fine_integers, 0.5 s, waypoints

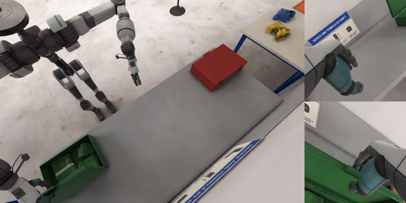R 902 -284 1198, 4 1 -100, 100 1 4, 36, tips 21 30 153, 30 86 154, 6 86 155. L 519 443 1025, 30 -7 -95, -92 25 -31, 48, tips 21 -24 154, 30 -92 155, 6 -93 155. Base. Camera 1151 234 1988, -38 19 -90, 58 81 -7
90200,-28357,119838,21993,22177,530,3568,2148,2986,15279,2963,8589,15443,587,8597,15485,51910,44328,102474,-17774,23242,-3573,4842,2136,-2369,15369,2972,-9228,15482,630,-9274,15468,0,0,0

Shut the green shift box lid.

88865,-28367,119837,21741,21909,1038,3574,2163,2969,15283,2957,8603,15475,590,8617,15492,51908,44352,102468,-17777,23240,-3566,4875,2137,-2323,15363,2975,-9298,15490,632,-9285,15470,-1,19,3
